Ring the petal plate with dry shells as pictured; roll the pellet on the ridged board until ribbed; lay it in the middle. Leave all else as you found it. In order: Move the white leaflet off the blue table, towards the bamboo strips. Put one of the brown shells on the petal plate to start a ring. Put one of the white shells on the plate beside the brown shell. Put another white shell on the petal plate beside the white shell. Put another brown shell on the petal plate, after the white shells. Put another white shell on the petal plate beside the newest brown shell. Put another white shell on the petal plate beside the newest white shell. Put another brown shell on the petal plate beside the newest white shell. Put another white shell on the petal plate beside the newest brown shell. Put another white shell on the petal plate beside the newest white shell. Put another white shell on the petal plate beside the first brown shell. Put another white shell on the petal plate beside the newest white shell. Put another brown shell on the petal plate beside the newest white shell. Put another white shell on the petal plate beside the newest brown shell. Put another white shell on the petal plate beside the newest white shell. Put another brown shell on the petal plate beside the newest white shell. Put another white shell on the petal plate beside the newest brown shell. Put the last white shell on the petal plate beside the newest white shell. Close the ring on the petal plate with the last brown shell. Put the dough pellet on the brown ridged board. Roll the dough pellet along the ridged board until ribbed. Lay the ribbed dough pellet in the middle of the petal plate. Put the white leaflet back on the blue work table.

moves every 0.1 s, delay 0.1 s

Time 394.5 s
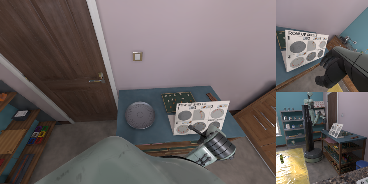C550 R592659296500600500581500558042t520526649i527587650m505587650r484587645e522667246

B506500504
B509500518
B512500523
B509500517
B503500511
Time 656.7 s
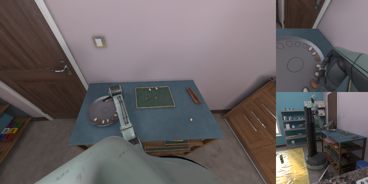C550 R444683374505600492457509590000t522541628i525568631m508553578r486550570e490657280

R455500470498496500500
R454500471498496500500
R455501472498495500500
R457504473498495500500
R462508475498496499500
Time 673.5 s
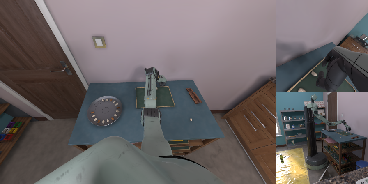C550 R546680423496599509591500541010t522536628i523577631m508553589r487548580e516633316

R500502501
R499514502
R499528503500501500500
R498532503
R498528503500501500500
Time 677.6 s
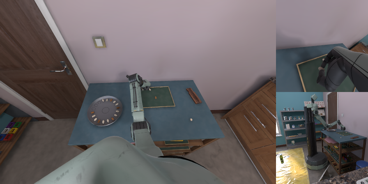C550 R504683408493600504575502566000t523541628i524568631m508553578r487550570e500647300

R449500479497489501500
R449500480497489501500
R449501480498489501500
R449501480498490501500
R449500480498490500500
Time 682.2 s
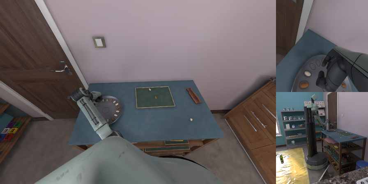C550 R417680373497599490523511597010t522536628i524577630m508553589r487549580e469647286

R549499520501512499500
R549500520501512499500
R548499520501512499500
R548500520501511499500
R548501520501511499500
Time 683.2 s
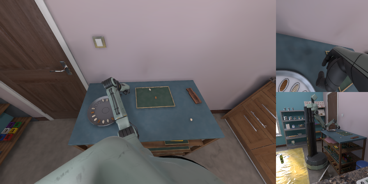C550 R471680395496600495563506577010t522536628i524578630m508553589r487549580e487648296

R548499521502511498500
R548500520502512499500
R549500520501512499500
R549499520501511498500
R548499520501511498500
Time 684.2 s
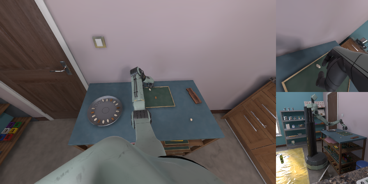C550 R524680418499600499590501543010t522536628i524578630m508553589r487549580e504632316

R519500508501505499500
R509499504
R502499501
hold
hold
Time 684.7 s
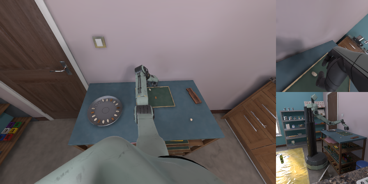C550 R529680420500600500592500539010t522536628i524578630m508553589r487549580e506629319

R500515500
R500530500500499500500
R500534500500498500500
R500528500
R500519500
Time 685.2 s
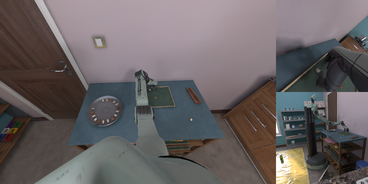C550 R529694420500600499591500541010t522536628i524578630m508553589r487549580e506630318

R500510500
R500504500
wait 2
Rt500501500i500499500
Rt500505500i500496500
hold
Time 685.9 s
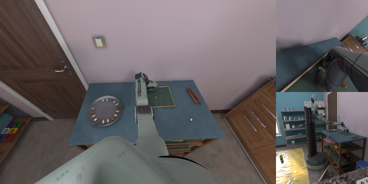C550 R529696421500600500591500541010t522536628i524577630m508553589r487549580e506630319

Ri500496501
Ri500496501
Ri500496501
Rt500501500i501495500
Rt500503500
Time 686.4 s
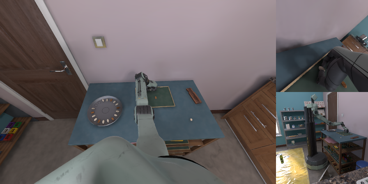C550 R529696421500600500591500541002t522541628i524571630m508553589r487549580e506630319

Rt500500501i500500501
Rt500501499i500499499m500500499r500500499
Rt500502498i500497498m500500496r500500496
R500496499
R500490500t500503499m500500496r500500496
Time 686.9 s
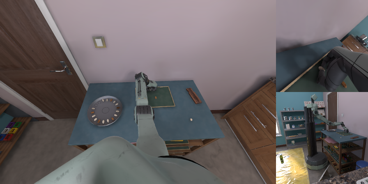C550 R529696420500600500591500541001t522541628i524569630m508553587r487549577e506630318

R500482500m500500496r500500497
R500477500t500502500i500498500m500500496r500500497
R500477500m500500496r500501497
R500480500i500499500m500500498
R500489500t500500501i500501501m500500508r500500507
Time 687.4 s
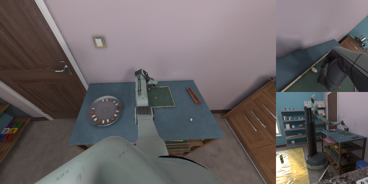C550 R529685420500600500591500541000t522543628i525567630m508553581r487549572e506631318

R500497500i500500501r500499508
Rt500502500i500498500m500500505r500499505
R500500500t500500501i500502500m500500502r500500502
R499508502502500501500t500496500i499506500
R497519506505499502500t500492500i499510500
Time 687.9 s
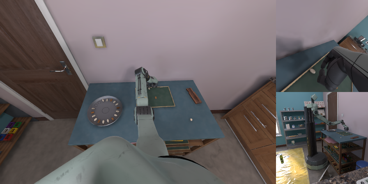C550 R529684421500600501591500541000t522544629i525567630m508552588r487548579e506631318

R496524508506499502500t500492500i499509500
R496523508506499502500
R497518505504500502500
R499511501502500501500
R500505500
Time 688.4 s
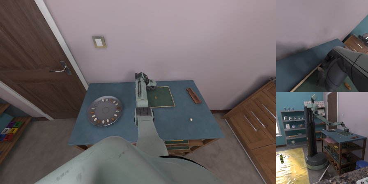C550 R527695424496600508591500542010t522536629i524578630m508552589r487549580e506632317

hold
hold
Rt500501500
Rt500504500i500497501
Rt500505500i500496501
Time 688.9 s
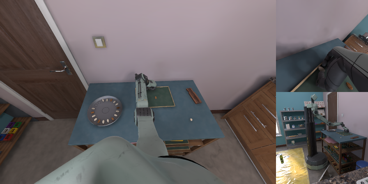C550 R527696425496599509591500542010t522536629i524577629m508552589r487549580e506632317

hold
Ri500496501
Ri501495500
Rt500501500
Rt500503500i501495500
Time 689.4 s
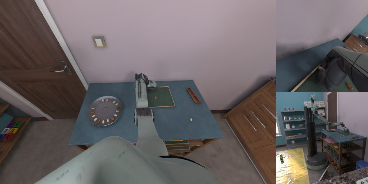C550 R527696425496599510591500542002t522541629i524571631m508552589r487549580e506632317

Rt500504500i500497500
Rt500499500i500499500
Rt500501498i500498498m500500499r500500499
Rt501502498i501497498m500500496r500500496
hold
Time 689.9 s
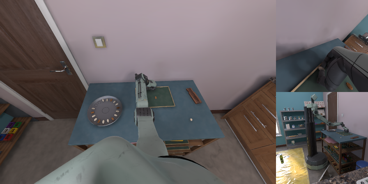C550 R527696425496599510591500542001t522541628i524570630m508552589r487549579e506632317

R500498500t501503499i501496499m500500496r500500496
R500493500t500503499m500500496r500500497
R500485500m500500496r500500497
R500479500m500500496r500500497
R500477500m500500496r500501497
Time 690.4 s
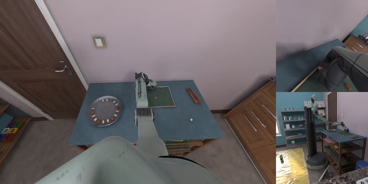C550 R527691424496599509591500542000t522542628i525569631m508552582r487549573e507632316

R500478500
R500486500
R500495500m500501499r499501498
hold
hold
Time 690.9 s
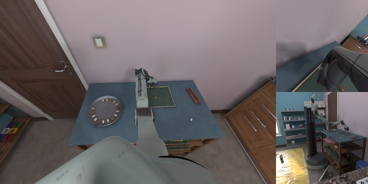C550 R527684424496599509591500542000t522542628i525569631m508553578r486550570e507632316

R492499496499499500500
R482498492499497500500
R469498488499495500500
R460499484499494501500
R456499483499493501500
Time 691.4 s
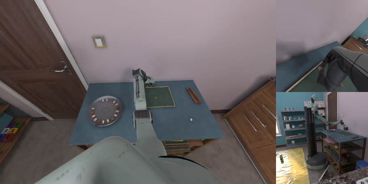C550 R516683420495600508588501547000t522542628i525569631m508553578r486550569e502637312

R454500482498492500500
R453500481497492500500
R453500481498493501500
R453501482498493501500
R454501482497492501500
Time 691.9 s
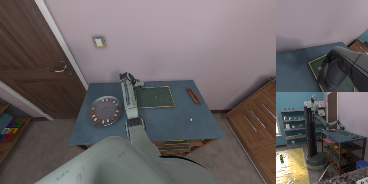C550 R491683410494600504581503559000t522542628i525569631m508553578r486550569e492643303

R454500481497492501500
R454500481498493501500
R453500482498493501500
R453500482498492501500
R454500482498492501500
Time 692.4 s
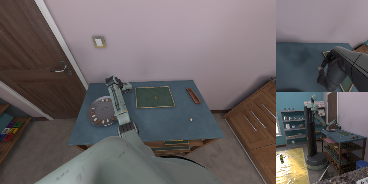C550 R465683399493600499571506570000t522542628i525569631m508553578r486550569e483645298

R454500481498493500500
R454500481498493500500
R454500482498493500500
R453500482498492501500
R453499482498492501500
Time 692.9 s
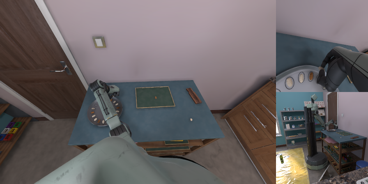C550 R439683389493600495561508579000t522542628i525569631m508553578r486550569e472644294

R454500482498493500500i501496497
R454501482498493500500
R457504482498493500500
R461507484498494500500
R471511488499495501500
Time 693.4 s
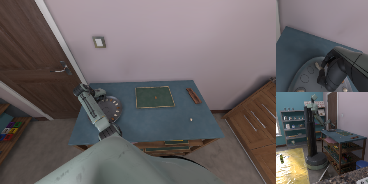C550 R414685378495599491549511586000t522542628i525569630m508553578r486550569e461639292

R481513493499497501500
R491518496
R498518499
R501515500
R501510500t501502500i500497498
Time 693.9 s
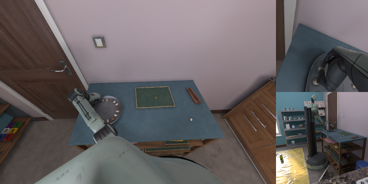C550 R407693375495599489546512588000t522542628i525569630m508553578r486550569e459638291

R500505500t500501500i500499500
Rt500499500i500501500
R500500500
Rt500499500i500501500
Rt500498500i500503500m500500502r500499502
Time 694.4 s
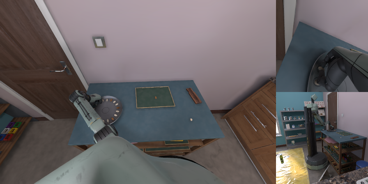C550 R407695375495599489546512588001t522541628i525570631m508553578r486550569e459638291

Rt500497500i499504500m500499506r500499506
Rt500498500i499504500m500499508r500499507
Rm500500507r501499507
Rm500500505r501499505
Rm500500504
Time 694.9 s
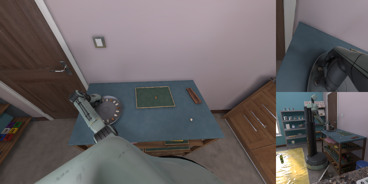C550 R407695375495599489546512588006t522538628i524575631m508553587r487548578e459638291

hold
hold
R500495500
R500489500
R500482500
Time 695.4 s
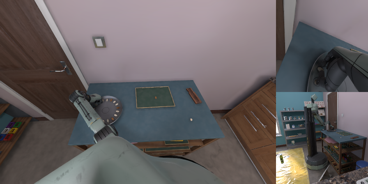C550 R407694375495599489546512588006t522538628i524575631m508552589r487548579e459638291

R502477500r500500501
R510477501500502500500
R520480502500504500500t500498500i500502500
R534484505501507499500t500497500i499503500
R544489506501510499500
